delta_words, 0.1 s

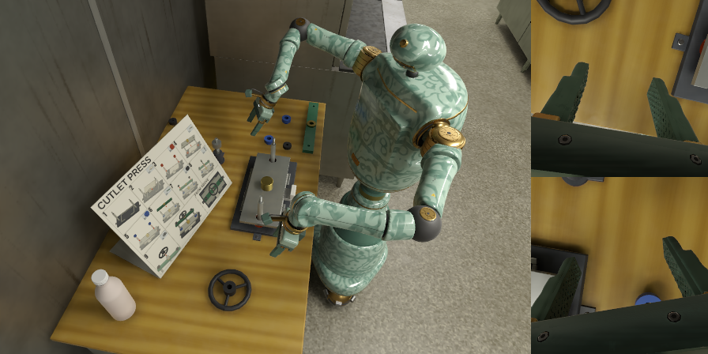R -29 980 1132, -46 88 -10, -20 0 98, 80. L 58 932 540, -34 94 5, 15 1 99, 58. Base. Camera 2051, 2 76 65, 100 -3 0

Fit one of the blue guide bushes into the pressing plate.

R left 9 down 13 away 42 ccw 1 tipright 1 open 3 L right 0 B500500500
